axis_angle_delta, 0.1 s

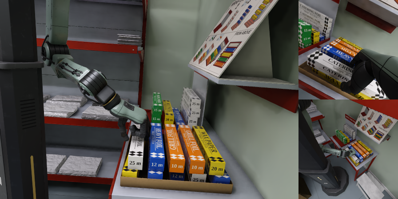R 179 -314 873, 22 4 -97, 60 -79 10, 34, tips 19 20 149, 19 94 150, 8 53 90, -13 48 80. Base. Camera -382 -790 1210, 77 59 -25, 62 -78 7

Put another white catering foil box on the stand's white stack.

position: 0.0 0.0 0.0; rotation: 0.71 0.69 -0.14 0.1; gripper: 3.3; thumb: 0.0 0.0 0.0; index: 0.1 -0.4 -0.1; middle: 0.0 0.0 0.0; ring: 0.0 0.0 0.0
base: 0.0 0.0 0.0
